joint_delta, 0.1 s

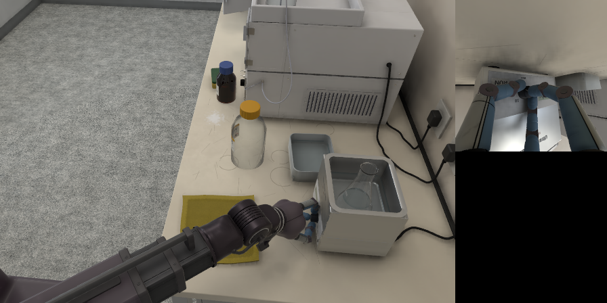R joints -38 46 42 4 -37 -62, 617 451 45, 61 52 -60, -29 85 44, 12, tips 0 -19 145, 3 2 138, -16 12 145. Torso joints 612. Camera 466 -85 804, -7 70 -71, 100 10 0

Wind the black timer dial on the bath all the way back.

R436507507210446654488t500515492i496498497m519484487 T499
